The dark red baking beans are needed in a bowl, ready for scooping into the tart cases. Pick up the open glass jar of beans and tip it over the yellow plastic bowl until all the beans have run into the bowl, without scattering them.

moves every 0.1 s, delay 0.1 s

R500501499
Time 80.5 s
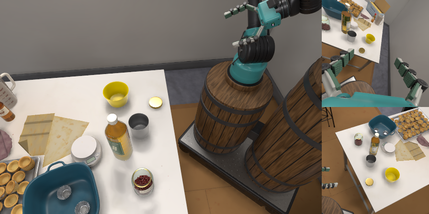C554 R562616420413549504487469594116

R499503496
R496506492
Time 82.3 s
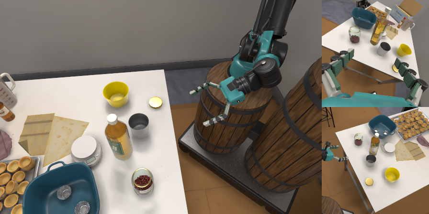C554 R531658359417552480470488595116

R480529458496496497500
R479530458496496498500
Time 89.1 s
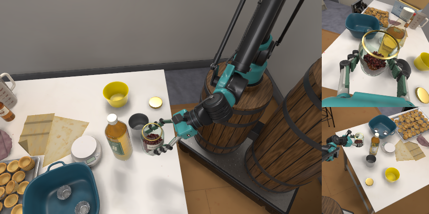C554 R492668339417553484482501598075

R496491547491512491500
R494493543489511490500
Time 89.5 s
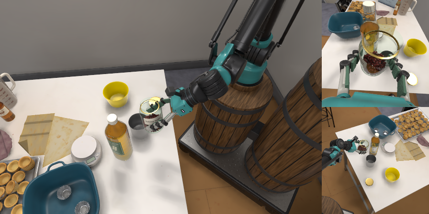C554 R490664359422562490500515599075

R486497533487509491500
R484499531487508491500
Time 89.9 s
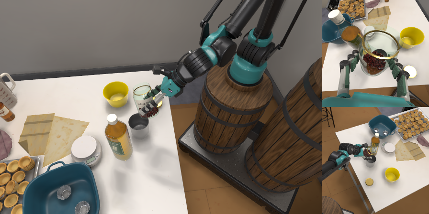C554 R484663374431571487516532593075

R477505521486507492500
R475506518486506493500
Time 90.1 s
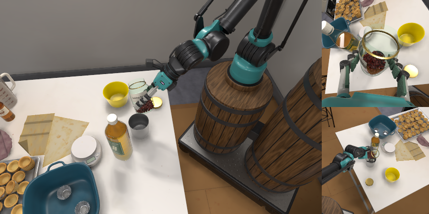C554 R480664379435574483523541588075

R473508514485505493500
R473509511485504492500
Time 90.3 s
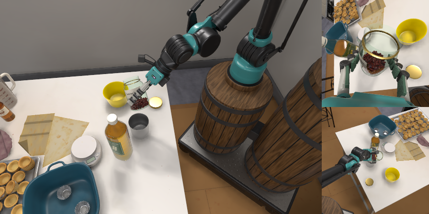C554 R474665383438575478530549582075

R475510507486502493500
R478510505487501494500
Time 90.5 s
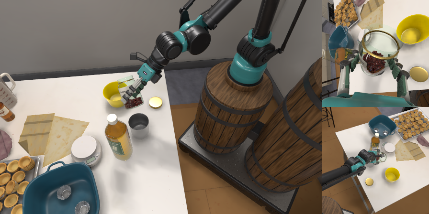C554 R468667385442576471535556575075

R483508504489501495500
R487507503492501496500
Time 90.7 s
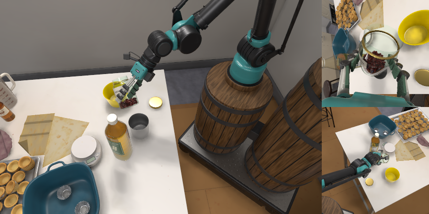C554 R463670386445575464538561569075

R492506502494501498500
R496504502496500499500
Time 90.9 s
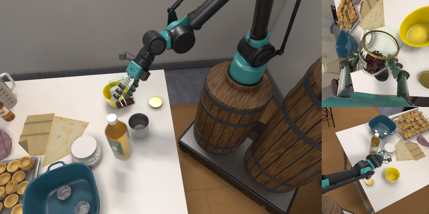C554 R459671387447575459541564565075

R498502502498500499500
hold
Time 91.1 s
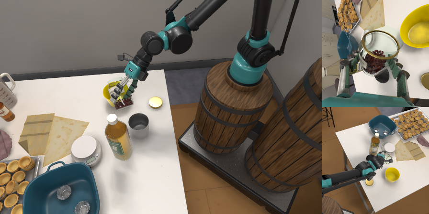C554 R458672387448574456542566562075

hold
R502499501
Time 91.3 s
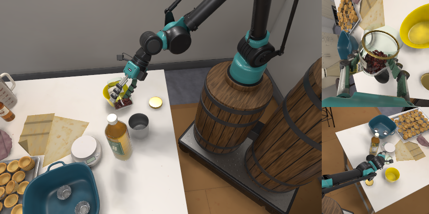C554 R458673387448574456542566562075

hold
hold
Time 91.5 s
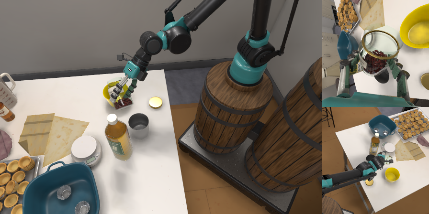C554 R458672387448574456542566562075

hold
hold
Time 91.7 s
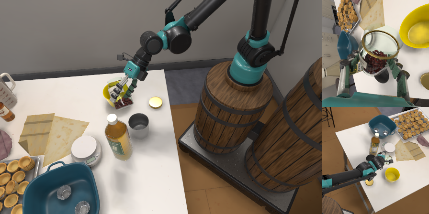C554 R458672387448574456542566562075

hold
hold
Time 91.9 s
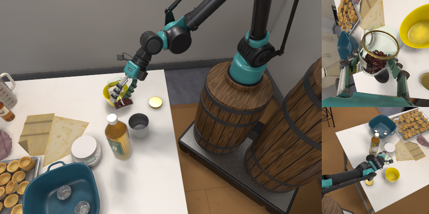C554 R458672387448574456542566562075

hold
hold
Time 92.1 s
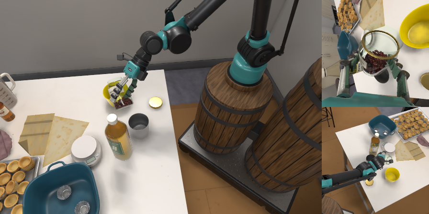C554 R458672387448574456542566562075

R500500501498500499500
R500501501495500498500
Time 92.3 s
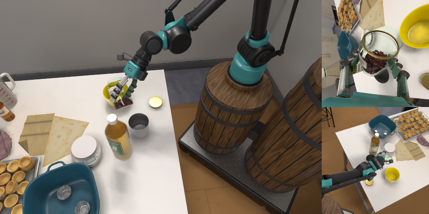C554 R458672387448574456542566562075

R499503503492500497500
R499504504490501496500
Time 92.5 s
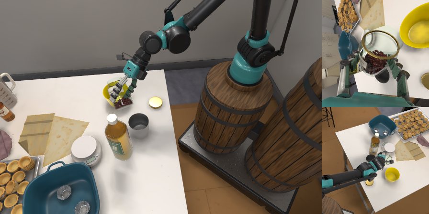C554 R458673388449573454543568560075

R498505506488501494500
R497506506486501493500
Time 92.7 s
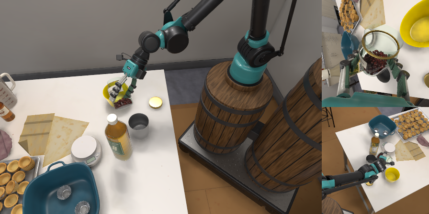C554 R457674388451571449546571554075

R497506506484501493500
R497506506483501493500
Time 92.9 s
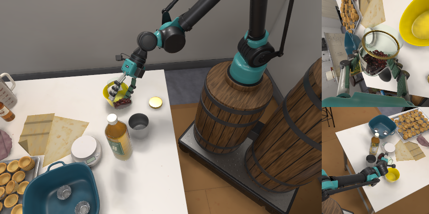C554 R456675390455566440551574544075

R498506507483500492500
R497505507483500492500
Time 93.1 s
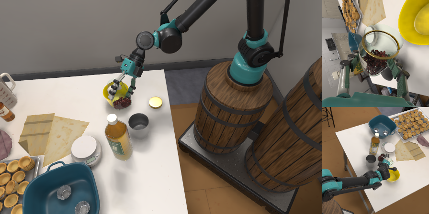C554 R456676391457562434554576536075

R497504507484500493500
R497503508484500493500
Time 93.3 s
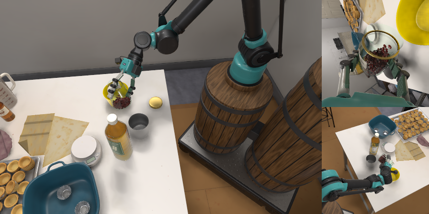C554 R455677392461555427559577526075

R497502508485501493500
R498501507486500494500
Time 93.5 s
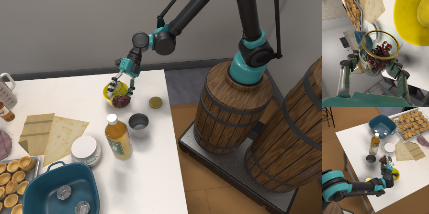C554 R454678394463548420563576517075

R498500506487500495500
R498499506488500495500
